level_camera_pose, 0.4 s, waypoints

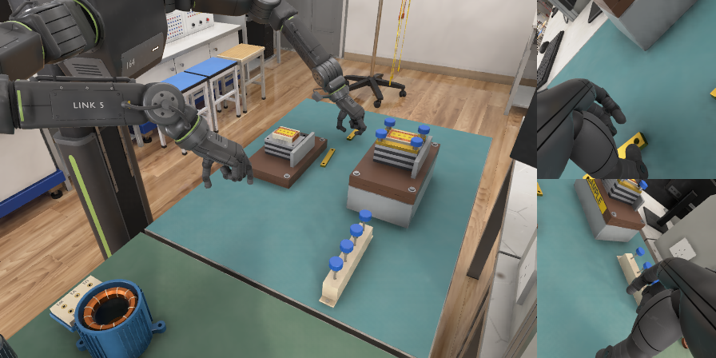R -90 435 601, 0 100 0, 100 0 9, 47, tips 12 -1 104, 13 79 105, 5 36 62, -8 34 56, -18 33 50. L 235 596 1058, 0 100 0, -84 0 55, 16, tips 14 -20 90, 14 -59 91, 5 -36 62, -9 -34 56, -18 -33 50. Base. Camera 617, -2 58 81, 100 3 0
R478609400500600500600500509047t500500500i500500500m500500500r500500500l500500500 L559649515500600500416500555016t500500500i500500500m500500500r500500500l500500500 B500500500

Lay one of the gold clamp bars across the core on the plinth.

R477609400500600500600500509046 L559655515500600500416500555016
